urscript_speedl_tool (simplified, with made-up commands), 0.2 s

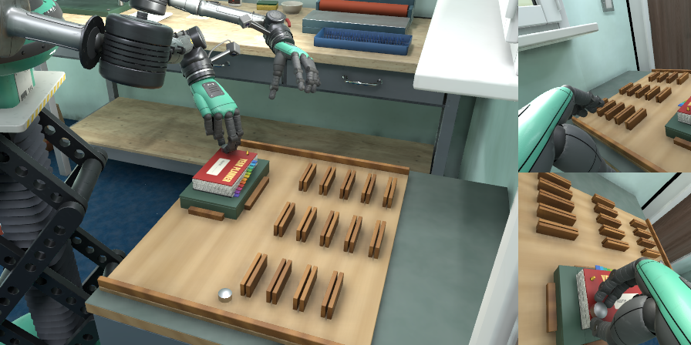R -73 495 944, 2 100 -3, 58 -4 -81, 19, tips 15 30 124, 24 64 125, 6 65 125, -10 41 59, -22 40 54. L 64 443 1108, -11 78 -62, -59 45 67, 96, tips 15 12 123, 21 -106 124, 4 -106 125, -13 -107 122, -28 -104 102. Base. Camera 580, 0 52 86, 100 0 0

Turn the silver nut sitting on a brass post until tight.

right: speedl(in_tool([-0.004, 0.002, -0.006, 0.00, 0.03, -0.90]), a=5)
right: rq_move(194)
right: set_thumb([0.000, -0.011, 0.001])
right: set_index([-0.002, 0.006, 0.000])
right: set_middle([0.000, 0.007, 0.001])
right: set_ring([0.000, 0.000, 0.000])
right: set_little([0.000, 0.000, 0.000])
left: speedl(in_tool([0.000, 0.000, 0.000, 0.00, 0.00, 0.00]), a=5)
left: rq_move(0)
left: set_thumb([0.000, 0.000, 0.000])
left: set_index([0.000, 0.000, 0.000])
left: set_middle([0.000, 0.000, 0.000])
left: set_ring([0.000, 0.000, 0.000])
left: set_little([0.000, 0.000, 0.000])
set_base([0.000, 0.000, 0.00])
